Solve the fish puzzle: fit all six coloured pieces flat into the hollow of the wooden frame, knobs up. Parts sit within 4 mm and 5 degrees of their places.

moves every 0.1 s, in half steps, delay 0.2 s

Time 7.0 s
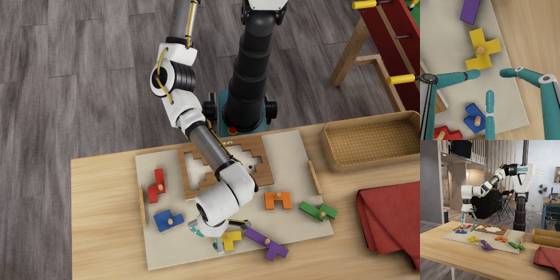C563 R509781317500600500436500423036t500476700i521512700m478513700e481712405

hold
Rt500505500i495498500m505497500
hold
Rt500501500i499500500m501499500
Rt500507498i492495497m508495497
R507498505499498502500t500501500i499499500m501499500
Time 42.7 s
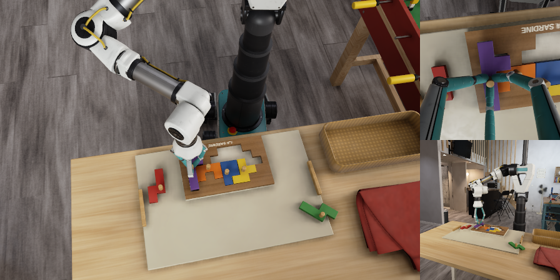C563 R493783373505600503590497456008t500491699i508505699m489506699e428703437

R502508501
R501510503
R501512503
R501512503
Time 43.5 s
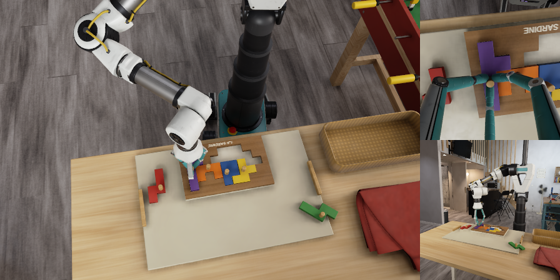C563 R493787373504600506590499456008t500491699i508505699m489506699e429705437

hold
hold
Rt500511497i485492494m515491494
R502496501t500502499i497499499m503498499
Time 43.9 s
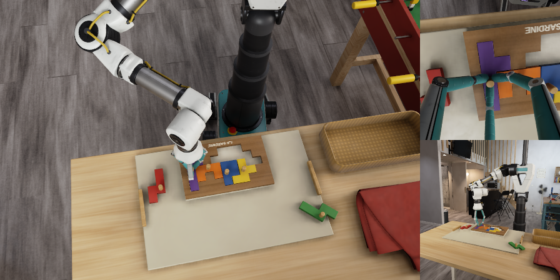C563 R493788373504600506590499456010t500490699i509505699m488506699e429705437

R502494501t500499500i501500500m499500500
R502490501t500499500i501501500m499501500
R502480501t500498500i501501500m499501500
R496468499t500498500i502501500m498501500
R482460490497498501500t500492500i507504500m494503500
R461456478497494503500t500490500i509505500m493504500
R437466461494492504500m495503500
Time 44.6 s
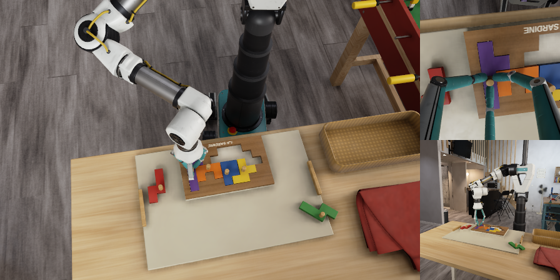C563 R492785373504600505590499456015t500487700i511507699m486508700e428704437

R416478450494488504500
R405496444494488504500
R406506442494486504500
R420512451494488504500
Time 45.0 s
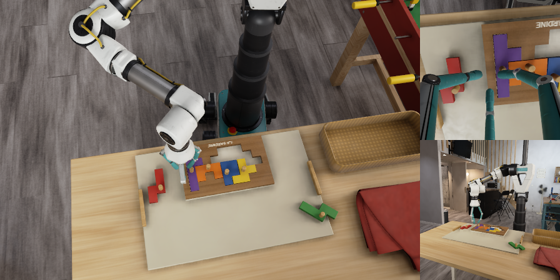C563 R483781367502600503592499461032t500477700i519511699m480511700e426700437

R441514463
R465510479
R482504492497498503500
R494500498
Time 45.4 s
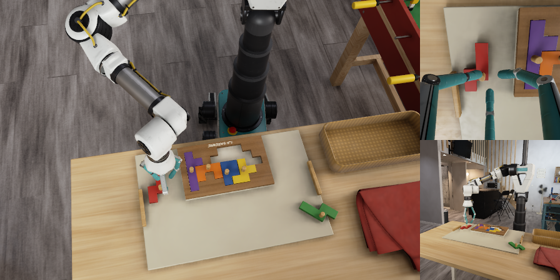C563 R470783359501600501594500466032t500477700i519511699m480511700e425698438

hold
hold
R502498501500500500500
hold
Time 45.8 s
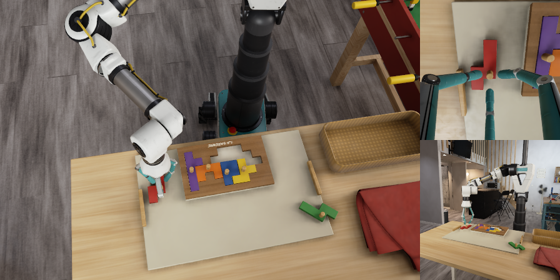C563 R468784358499600500594500467032t500477700i519511699m480511700e425698438

hold
R503506503t500503500i498499500m503499500
R503516503t500503499i496498499m504498499
R503528503t500509497i489493496m512493496
R501532503t500501500i499499500m501499500
R501530503t500506499i493496498m507496498
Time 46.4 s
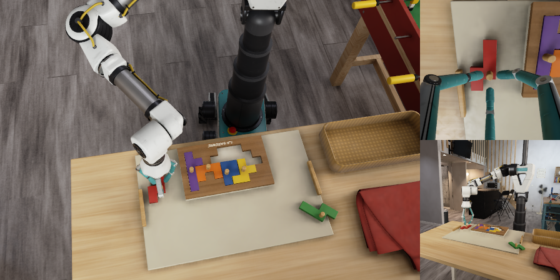C563 R469786358500600500594500467021t500482698i514509698m485508698e425699438

R501522503t500497502i504503502m495503502
R501514503
Ri505503502m495503502
hold
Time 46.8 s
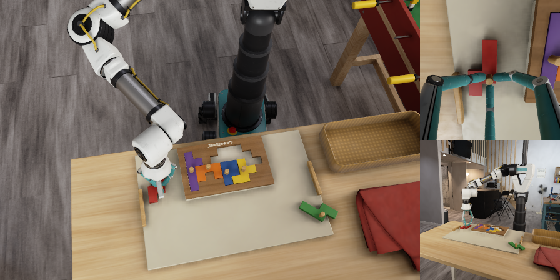C563 R469790358500600500594500467021t500482699i514509699m485508699e426701438

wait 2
Rt500503500i498499500m502499500
Rt500505500i496497500m504497500
Rt500505500m504497500
Rt500505500i496497500m504498500
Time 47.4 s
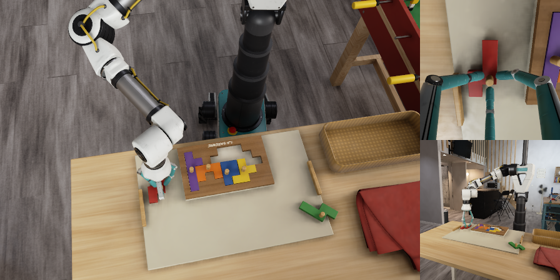C563 R469791358500600500594500467022t500483700i515509699m485509700e426701438

Rt500505500i496498500m505498500
Rt500506500i496498500m505498500
Rt500502499i498499499m502499499
Rt500508496i490494495m510494495
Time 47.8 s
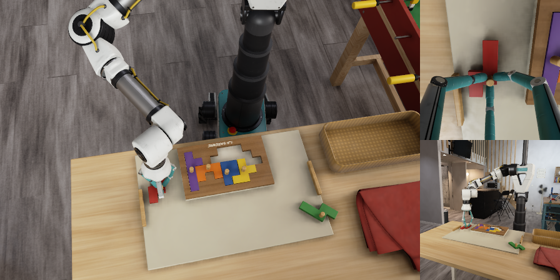C563 R468791358500600500594500466011t500489700i511506700m489506700e426701438

Rt500515493i481489491m519488491
Rt500519492i476486489m524486489
R501494503
R501484503
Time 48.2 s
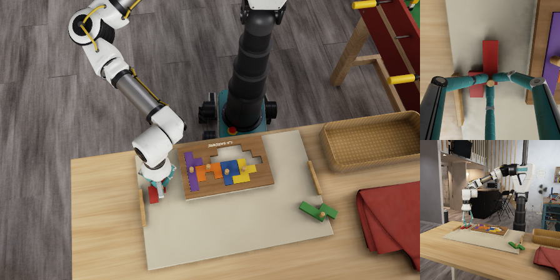C563 R468791358500600500594500466008t500491698i510506699m490506699e426701438

R501468503m524486489
R504446501
R507432505500496500500
R526430511500486500500
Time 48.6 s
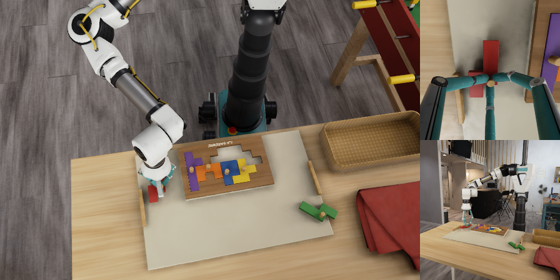C563 R468787358500600500594500466008t500491698i510505699m490506699e425700438

R548440521500470500500
R581460536500450500500e502490488
R608478550500432500500
R630490560500418500500
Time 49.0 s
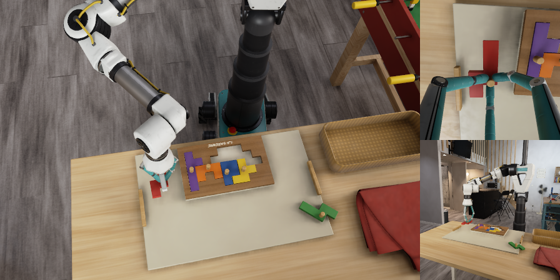C563 R474778360500600500598500478008t500491698i510505699m490506699e424697437

R642496566502410501500
R648498568502406501500
R650498569502404501500
R650498569501404498500
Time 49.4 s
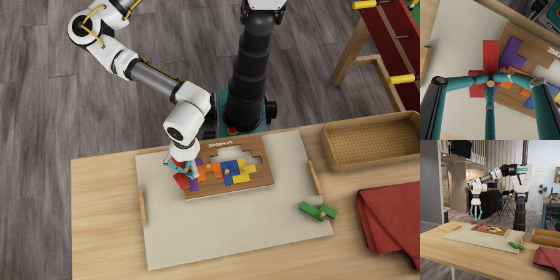C563 R494777369499600500597501523008t500491698i510505699m490506699e429700433

R650496569501404498500
R650498569501404498500
R646498567500406500500t500516494i476487489
R635498562500414500500
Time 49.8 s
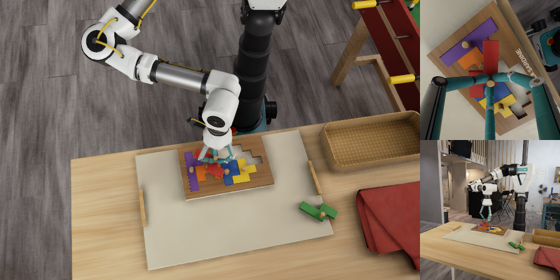C563 R517777379500600500573500568008t500491698i510505699m490506699e438705425

R619500554500426500500
R586512540500446500500
R554524527500464500500
R529532514
